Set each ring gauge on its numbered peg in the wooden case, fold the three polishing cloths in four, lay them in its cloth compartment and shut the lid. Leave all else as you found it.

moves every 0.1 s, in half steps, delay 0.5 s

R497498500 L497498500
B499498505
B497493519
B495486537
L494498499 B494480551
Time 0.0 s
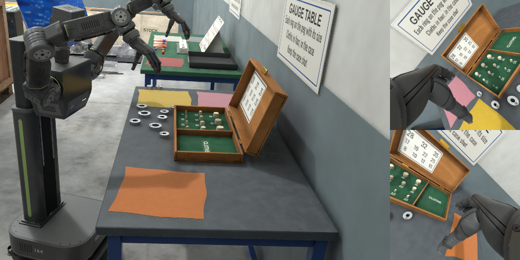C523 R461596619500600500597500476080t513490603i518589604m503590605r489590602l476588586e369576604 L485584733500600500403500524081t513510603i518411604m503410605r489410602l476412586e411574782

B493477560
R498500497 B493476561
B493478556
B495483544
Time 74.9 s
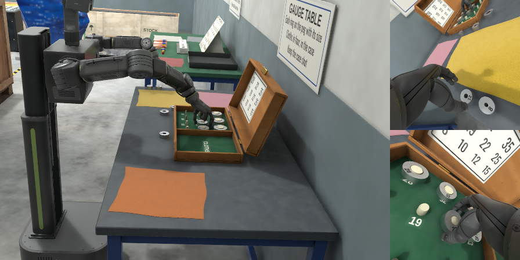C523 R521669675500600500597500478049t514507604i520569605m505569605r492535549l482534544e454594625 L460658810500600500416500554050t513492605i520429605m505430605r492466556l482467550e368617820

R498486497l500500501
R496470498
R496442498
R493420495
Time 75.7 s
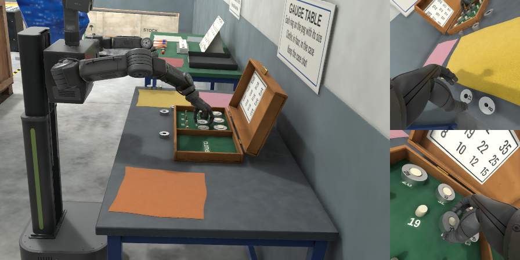C523 R520666675500600501597500478047t513509604i520569605m505569605r492534555l482533550e454593625 L460658810500600500416500554050t513492605i520429605m505430605r492466556l482467550e368617820

R427494443498540501500e476468470
R424498440500542500500
R423498438498542501500e473468473
R423498438498542501500e472458484
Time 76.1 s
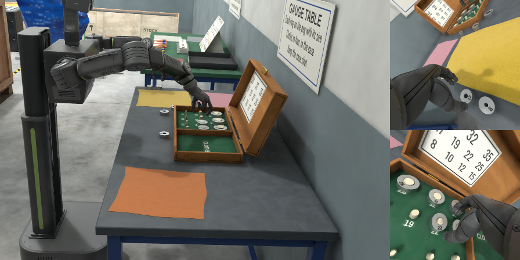C523 R516653671500600500595500469047t513509604i520569605m505569605r492534555l482533550e450584620 L460658811500600500416500554050t513492605i520429605m505430605r492466556l482467550e368617820

R423498438498542501500e466446496
R423498438498542501500e466448496
R426498442500542503500e468458495
R430500443500540503500e470460501
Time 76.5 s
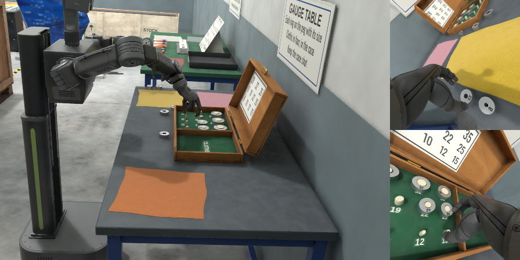C523 R505653663501600500587499450047t513509604i520569605m505569605r492534555l482533550e447580615 L460658810500600500416500554050t513492605i520429605m505430605r492466556l482467550e368617820

R437514450498532501500e479474499
R448528457498524501500e491490495
R462536469
R475536479
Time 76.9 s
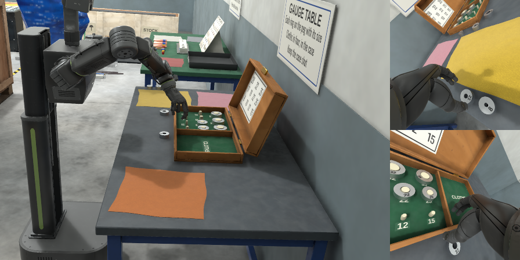C523 R492652653501600500572499430047t513509604i520569605m505569605r492534555l482533550e441572613 L460658811500600500416500554050t513492605i520429605m505430605r492466556l482467550e368617820

R486524488
hold
hold
hold
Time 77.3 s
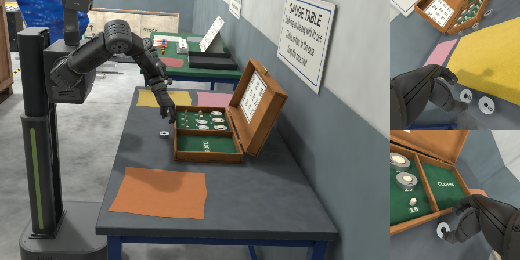C523 R481655645501600500558499418047t513509604i520569605m505569605r492534555l482533550e436567611 L460658811500600500416500554050t513492605i520429605m505430605r492466556l482467550e368617820

hold
R499506498
R499514498
R499528498
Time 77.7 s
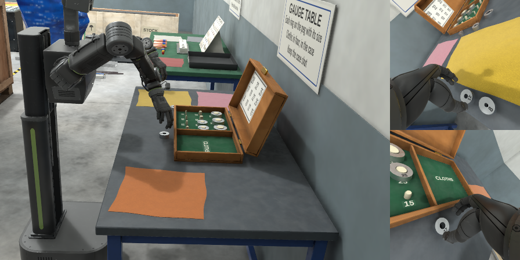C523 R479659643500600500557500418047t513509604i520569605m505569605r492534555l482533550e437568611 L460658810500600500416500554050t513492605i520429605m505430605r492466556l482467550e368617820

R498540497
R496548498
R497548500
R497538500
R499526498
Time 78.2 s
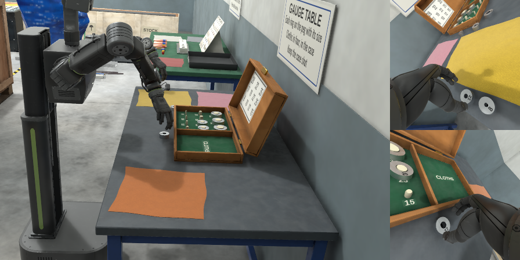C523 R479661643500600500557500418047t513509604i520569605m505569605r492534555l482533550e438569611 L460658810500600500416500554050t513492605i520429605m505430605r492466556l482467550e368617820

R499514498
hold
hold
hold
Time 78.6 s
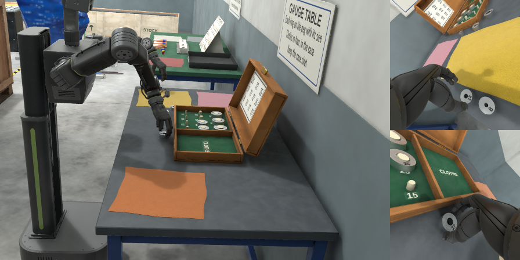C523 R479670643500600499557500418047t513509604i520569605m505569605r492534555l482533550e443574613 L460658810500600500416500554050t513492605i520429605m505430605r492466556l482467550e368617820

Rt500503500i500497500m501497500
Rt500505500i500495500m501495500
Rt500505500i500495500m500495500
Rt500504500i500495500m500495500
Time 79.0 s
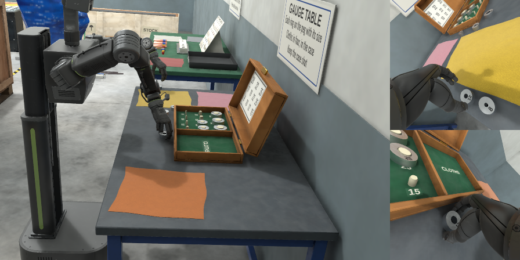C523 R479672643500600500557500418047t513509604i520569605m505569605r492534555l482533550e443575613 L460658810500600500416500554050t513492605i520429605m505430605r492466556l482467550e368617820

Rt500504500i500495500m500495500
Rt500499500i499500500m500498500
Rt500509499i499497500m500497499
Rt501518496i499493499m500493498r500500498l500500498
Rt502525494i499489498m499490497
Rr500500497l501500498
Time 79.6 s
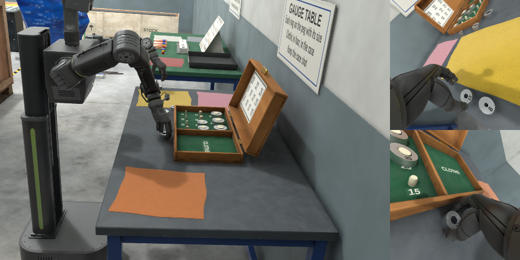C523 R479672643500600500557500418037t513514605i520563605m505563605r492534555l482533550e443575613 L460658810500600500416500554050t513492605i520429605m505430605r492466556l482467550e368617820

Rt502524493i499487497m499487496l501500498
Rm500487496r500500498
Rr500500498l500500498
Ri498487497r500500498l500500498
R498498497
R498488497r500500498l500500498
R498472497
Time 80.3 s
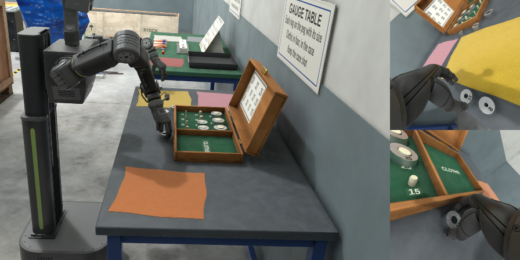C523 R479672643500600500557500418033t513517604i520563605m504562605r492534552l483533547e443576613 L460658810500600500416500554050t513492605i520429605m505430605r492466556l482467550e368617820

R499446498e475466491
R500424500r500501499l500501499e466456489
R506414513501500502500e466456496
R514418527501498502500e475464507
R523442538500486500500
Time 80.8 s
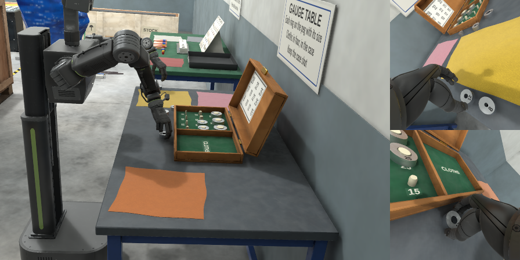C523 R479671643500600500557500418033t513517604i520563605m505562605r492534550l482533545e443575613 L460658810500600500416500554050t513492605i520429605m505430605r492466556l482467550e368617820

R529470546500472500500r499501499l500501500
R537490560500464500500
R544496572502460499500
R549498581502458499500
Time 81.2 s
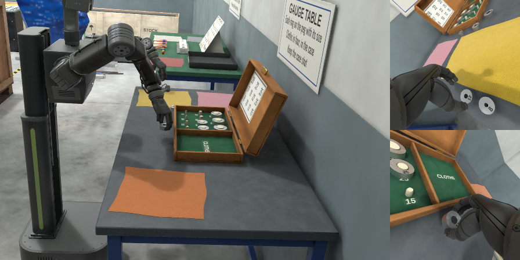C523 R480660644500600500557500418033t513517604i520563605m505562605r492534548l482534543e438569611 L460658810500600500416500554050t513492605i520429605m505430605r492466556l482467550e368617820

R550498586502458499500
R551498587502458499500
R551498587502458499500e525520551
R551498587502458499500e527528547
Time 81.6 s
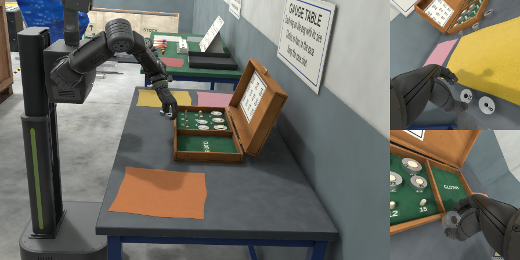C523 R485653652499600500567500426033t513517604i520563605m505562605r491535547l482535543e438566615 L460658811500600500416500554050t513492605i520429605m505430605r492466556l482467550e368617820

R551498587502458499500e533544535
R551498587503458498500t501523493r500501499e539562523
R553500586503458498500e541572519
R553500586503460498500e537572527
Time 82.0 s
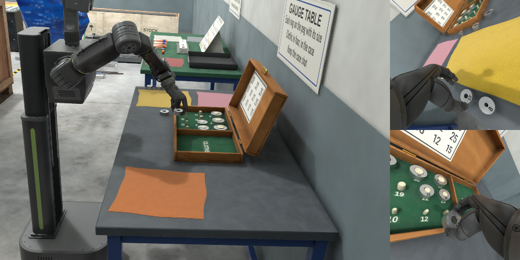C523 R494653667499600500583500444033t513517604i520563605m505562605r491535547l482535543e442569623 L460658811500600500416500554050t513492605i520429605m505430605r492466556l482467550e368617820

R550500583502460499500
R544500575502460499500
R538502564503460498500
R533520555503472498500
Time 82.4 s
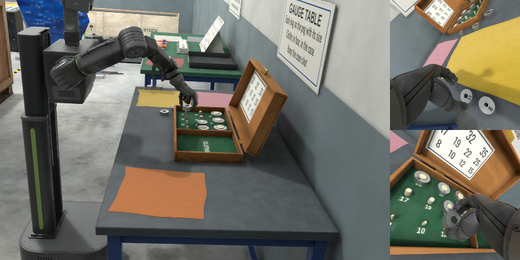C523 R503652683499600499594501467033t513517604i520563605m505562605r491536547l482535543e448576629 L460658811500600500416500554050t513492605i520429605m505430605r492466556l482467550e368617820

R528538549
R520546535502494499500
R512538521
R503524508
